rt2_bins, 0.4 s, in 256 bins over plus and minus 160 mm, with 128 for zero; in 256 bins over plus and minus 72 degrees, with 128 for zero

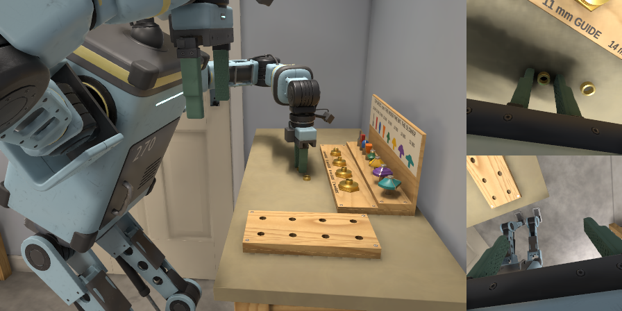R 348 -275 301, 1 -1 -100, 0 -100 1, 110. L 438 230 14, -1 0 -100, 37 -93 -1, 30. Base. Camera 509 -751 396, -25 91 -33, 97 25 -4

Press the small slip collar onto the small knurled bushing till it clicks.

0 128 128 128 128 128 128 0 128 128 128 128 128 128 254 128 128 128
